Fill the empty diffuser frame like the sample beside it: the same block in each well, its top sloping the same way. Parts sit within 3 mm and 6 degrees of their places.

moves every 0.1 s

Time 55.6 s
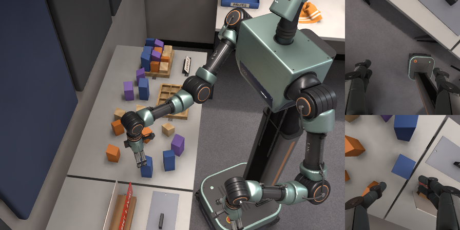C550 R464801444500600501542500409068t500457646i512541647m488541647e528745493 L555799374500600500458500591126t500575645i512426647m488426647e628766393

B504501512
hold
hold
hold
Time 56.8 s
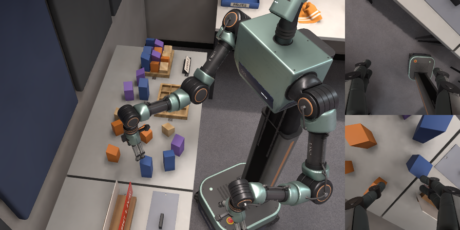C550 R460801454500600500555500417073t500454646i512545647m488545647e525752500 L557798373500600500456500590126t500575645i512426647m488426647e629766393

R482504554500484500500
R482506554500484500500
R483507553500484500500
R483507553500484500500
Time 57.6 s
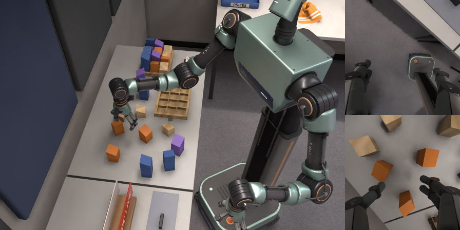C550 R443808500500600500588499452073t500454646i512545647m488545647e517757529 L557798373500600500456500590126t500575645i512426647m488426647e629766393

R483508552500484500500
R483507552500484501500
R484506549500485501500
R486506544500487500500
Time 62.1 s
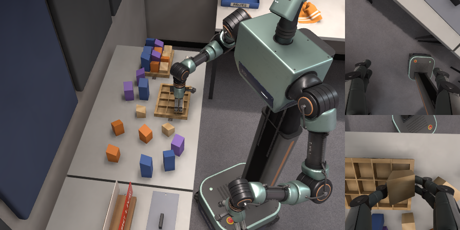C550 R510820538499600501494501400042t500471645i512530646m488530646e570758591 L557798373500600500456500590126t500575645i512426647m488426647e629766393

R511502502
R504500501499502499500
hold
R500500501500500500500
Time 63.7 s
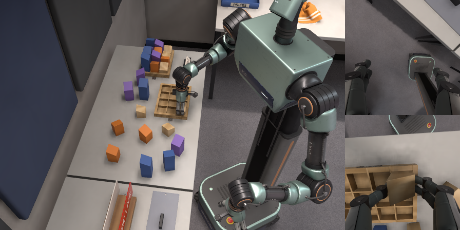C550 R513828539500600501487501401042t500471645i512530646m488530646e575761588 L557798373500600500456500590126t500575645i512426647m488426647e629766393

R501502500
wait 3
Rt500519494i500484496m500484496
Rt500507499i500494499m500494499
Rt500499500i500501500m500501500
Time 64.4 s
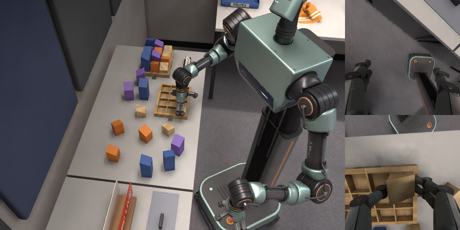C550 R513829539500600500487500401042t500470645i512530646m488530646e575761588 L557798373500600500456500590126t500575645i512426647m488426647e629766393

Rt500498500i500502500m500502500
Rt500498500i500503500m500503500
Rt500497500i500504500m500504500
Rt500489500i500510500m500510500
Rt500490500
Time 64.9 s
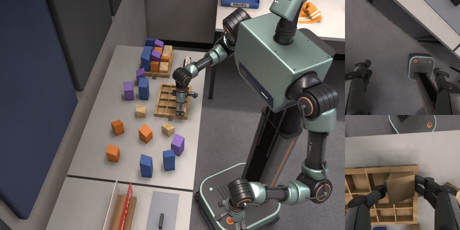C550 R513829539500600501487501401054t500464645i512535646m488536646e575761587 L557798373500600500456500590126t500575645i512426647m488426647e629766393

hold
hold
hold
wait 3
R501498501
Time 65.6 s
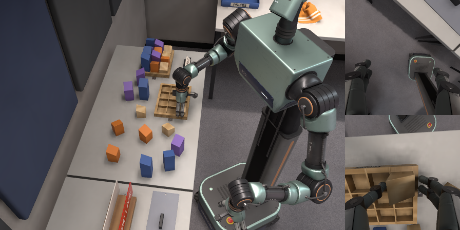C550 R513829539500600501487501401067t500457645i512542646m488542646e575761587 L557798373500600500456500590126t500575645i512426647m488426647e629766393

R501490501
R500482500500499500500
R497473499
R491469497500498500500
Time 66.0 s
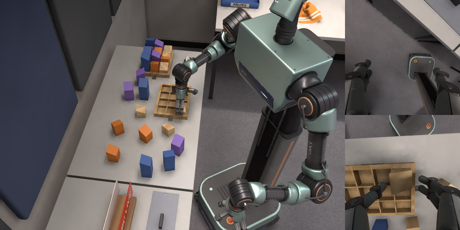C550 R512820539500600501488501401067t500457645i512542646m488542646e571758591 L557798373500600500456500590126t500575645i512426647m488426647e629766393

R477475492500494500500
R462486487500491500500
R452493483500489500500
R448495481500488500500
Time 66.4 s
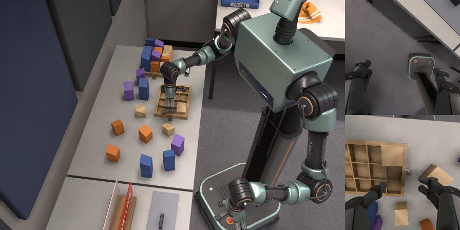C550 R495815533500600500501500400067t500457645i512542646m488542646e560764583 L557798373500600500456500590126t500575645i512426647m488426647e629766393

R446496480500487500500
R447496481500487500500
R446495481500487501500
R446495481500487501500
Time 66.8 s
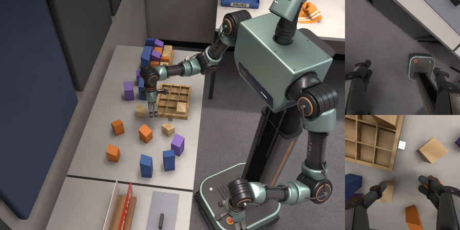C550 R475814526501600500517500401067t500457645i512542646m488542646e544769563 L557798373500600500457500590126t500575645i512426647m488426647e629766393

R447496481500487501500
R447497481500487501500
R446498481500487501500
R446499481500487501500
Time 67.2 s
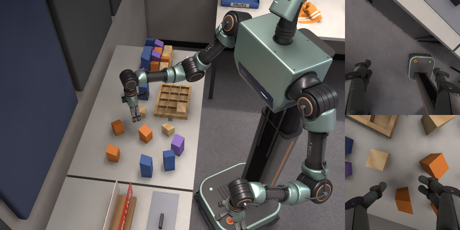C550 R453813517501600500535500406067t500457645i512542646m488542646e526765546 L557798373500600500456500590126t500575645i512426647m488426647e629766393

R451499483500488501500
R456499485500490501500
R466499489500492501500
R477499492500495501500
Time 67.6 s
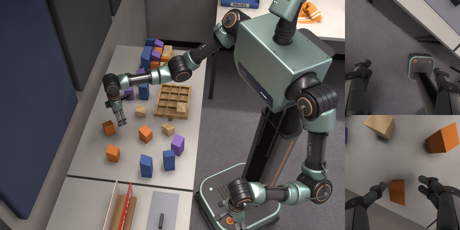C550 R433813510501600500550500413067t500457645i512542646m488542646e511752533 L556798373500600500457500590126t500575645i512426647m488426647e629766393

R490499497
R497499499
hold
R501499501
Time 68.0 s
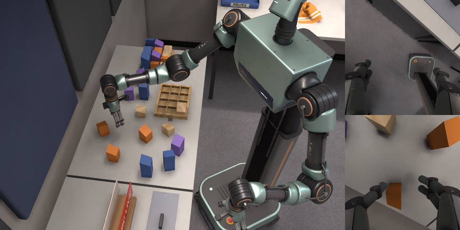C550 R431813509500600500550500414067t500457645i512542646m488542646e508749531 L557798373500600500457500590126t500575645i512426647m488426647e629766393

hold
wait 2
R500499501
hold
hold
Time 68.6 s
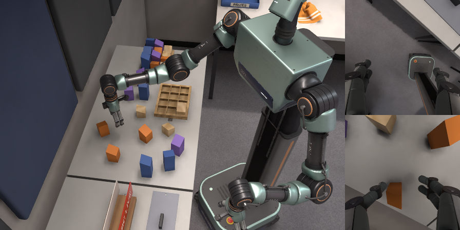C550 R431813509500600500550500414067t500457645i512542646m488542646e508749531 L557798373500600500456500590126t500575645i512426647m488426647e629766393

hold
R502498501 L501498501
R502492501e499491499 L501492501e498493501
R501483501e498482499 L501483501e498484501
R500475501e498475499 L501475500e498478500
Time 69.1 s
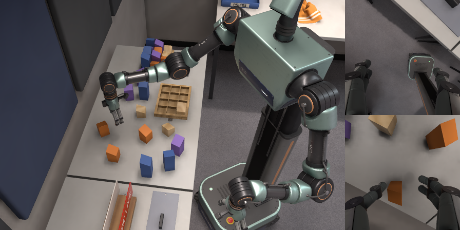C550 R431809509500600500550500414067t500457645i512542646m488542646e508746531 L556794373500600500457500590126t500575645i512426647m488426647e629763392

R502474501e499476500 L502474500e498477499
R502475501e499476499 L502475500e498478500
R501480500e498475498 L501480501e498479502
R501489500e498483498 L501489501e498487503
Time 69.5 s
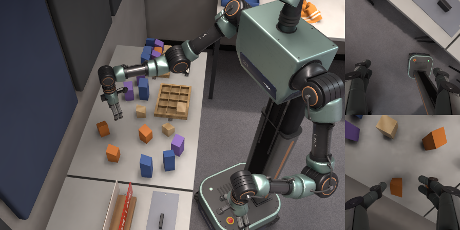C550 R431800509500600500550500414067t500457645i512542646m488542646e508736531 L557785373500600500457500590126t500575645i512426647m488426647e629753392

hold
hold
hold
R501498501
hold
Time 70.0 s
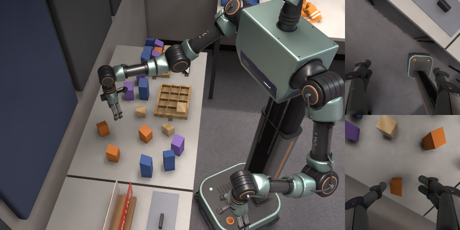C550 R431800509500600500550500414067t500457645i512542646m488542646e508735531 L557785373500600500456500590126t500575645i512426647m488426647e629752393

R507500499500498500500
R514503497500496500500
R527508492499493500500
R540513488499489500500
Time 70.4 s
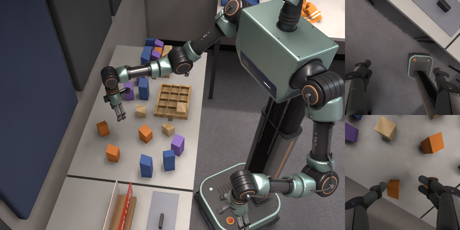C550 R436801508500600500555500416067t500457645i512542646m488542646e512740532 L557785373500600500456500590126t500575645i512426647m488426647e630752393

R550516485500485500500
R553517484500484500500
R551516485500485500500
R548516486500486499500
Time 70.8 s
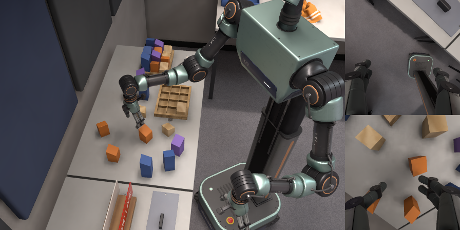C550 R457808501500600500571500430067t500457645i512542646m488542646e530753533 L557785373500600500456500590126t500575645i512426647m488426647e629752393

R537512489500489499500
R524508493500493500500
R513505497
hold
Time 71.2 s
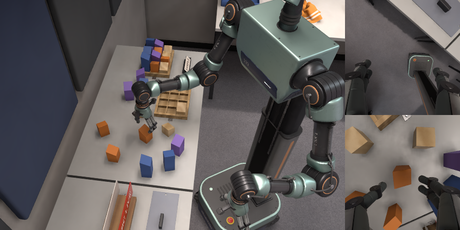C550 R468812498500600500579500438067t500457645i512542646m488542646e540758532 L557785373500600500456500590126t500575645i512426647m488426647e629752393

R501499500
hold
hold
R501499501
R501501501t500505500i500495500m500495500
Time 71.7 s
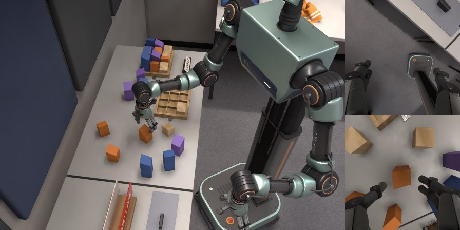C550 R468812498500600500579500438067t500457645i512542646m488542646e540758532 L557785373500600500456500590126t500575645i512426647m488426647e629752393

R500508501
R500517500t500505500i500495500m500495500
R500525500t500505500i500495500m500495500
R500527501t500505500i500495500m500495500
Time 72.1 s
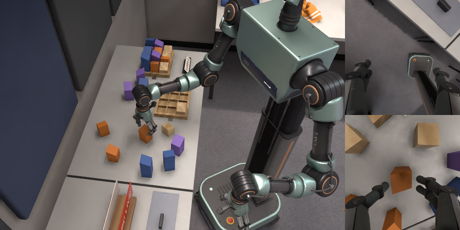C550 R468819498500600500579500438056t500463645i512536646m488536646e540758531 L557785373500600500456500590126t500575645i512426647m488426647e629752393

R501523501500500500500t500505500i500495500m500495500
R501515501t500505500i500495500m500495500
Rt500505500i500495500m500495500
R501501501t500505500i500495500m500495500
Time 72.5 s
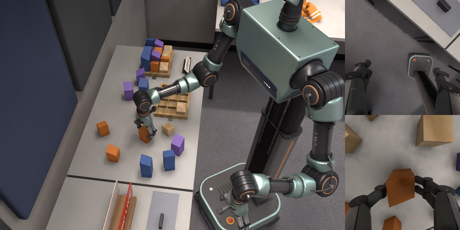C550 R468826498500600500579500438046t500468646i512531646m488531646e540758531 L557785373500600500456500590126t500575645i512426647m488426647e629752393

Rt500502500i500499500m500499500
Rt500512497i500492498m500492498
Rt500522493i500484496m500484496
R501497501t500526490i500480494m500480494
R501490501t500525491
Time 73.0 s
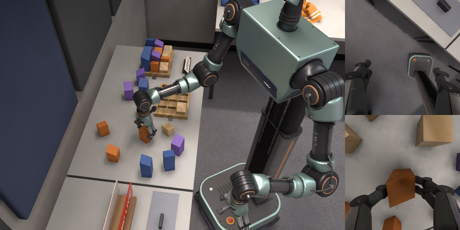C550 R468826498500600500579500438042t500471645i512530646m488530646e540758531 L557785373500600500456500590126t500575645i512426647m488426647e629752393

R502482504500501500500t500526491i500479494m500479494
R507478513500505500500t500525491
R513480523500510500500 L501499501
R520487537500516500500
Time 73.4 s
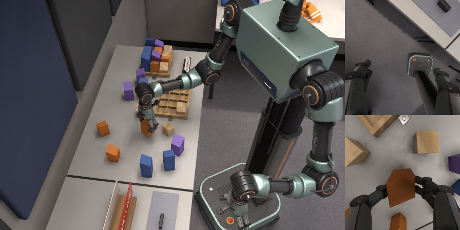C550 R471818504500600500572500431042t500471645i512530646m488530646e543759536 L557785373500600500456500590126t500575645i512426647m488426647e629752393

R524493546500519500500
R527496552500521500500
R527496552500522499500
R527497552500522499500
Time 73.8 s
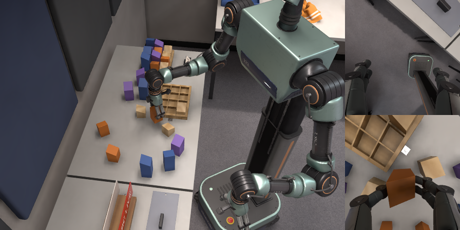C550 R482816525500600500548500412042t500471645i512530646m488530646e552760558 L557785373500600500456500590126t500575645i512426647m488426647e629752393

R526498550500522500500
R527499551500522500500
R527499551500522500500
R527499550500522500500
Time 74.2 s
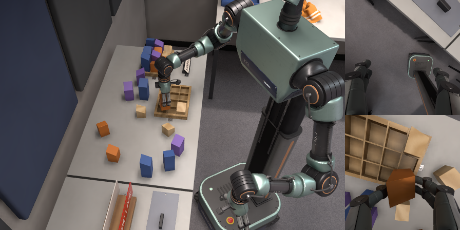C550 R491816543500600500522500403042t500471645i512530646m488530646e558748585 L557785373500600500456500590126t500575645i512426647m488426647e629752393

R527499549499522500500
R525499547499521500500
R522500541500518500500
R516500528500512499500
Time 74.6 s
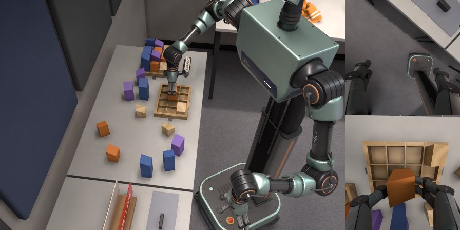C550 R502816564500600500491500400042t500471645i512530646m488530646e556723608 L557785373500600500456500590126t500575645i512426647m488426647e629752393

R510499517500507499500
R505499508
hold
hold
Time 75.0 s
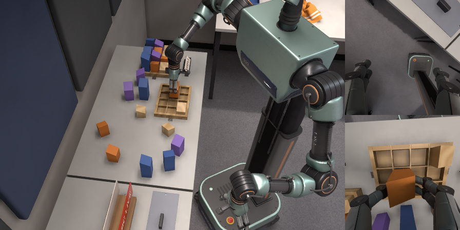C550 R504816567500600499487499401042t500471645i512530646m488530646e553714612 L556785373500600500456500590126t500575645i512426647m488426647e629752393

R500501501
R500504502
R500506501
R501506500
